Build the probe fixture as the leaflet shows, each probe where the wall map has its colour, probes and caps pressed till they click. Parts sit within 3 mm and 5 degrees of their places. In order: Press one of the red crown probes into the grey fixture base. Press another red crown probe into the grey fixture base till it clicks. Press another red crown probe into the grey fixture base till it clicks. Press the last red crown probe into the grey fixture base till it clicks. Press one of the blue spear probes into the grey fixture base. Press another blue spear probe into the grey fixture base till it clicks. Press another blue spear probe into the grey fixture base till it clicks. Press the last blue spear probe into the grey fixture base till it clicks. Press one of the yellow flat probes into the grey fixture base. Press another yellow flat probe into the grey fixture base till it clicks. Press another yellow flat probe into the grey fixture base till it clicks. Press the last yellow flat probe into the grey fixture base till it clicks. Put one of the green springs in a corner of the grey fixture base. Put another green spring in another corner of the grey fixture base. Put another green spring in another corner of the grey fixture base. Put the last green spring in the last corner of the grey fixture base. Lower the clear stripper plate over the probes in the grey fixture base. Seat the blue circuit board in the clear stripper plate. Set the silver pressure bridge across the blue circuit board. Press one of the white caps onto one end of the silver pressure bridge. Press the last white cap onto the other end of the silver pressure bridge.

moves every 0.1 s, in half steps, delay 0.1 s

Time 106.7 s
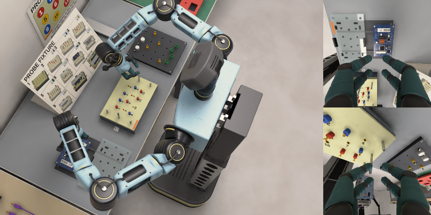C569 R480890445549587507484500599019t518482631i519518631m481517631r481483631e514821479 L421878357500600500410500544022t519519631i519481631m481481631r481519631e461814291

R554528627502514499500
R553536625500514500500
R552542624502514499500
R550550620502512499500
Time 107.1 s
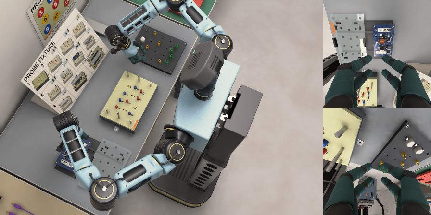C569 R488894466549587503492501600019t518482631i519518631m481517631r481483631e527822492 L421878357500600500410500544022t519519631i519481631m481481631r481519631e461814291

R550558614502512499500e552518531
R546564606502510499500
R536570585502508499500
R527572560500506500500
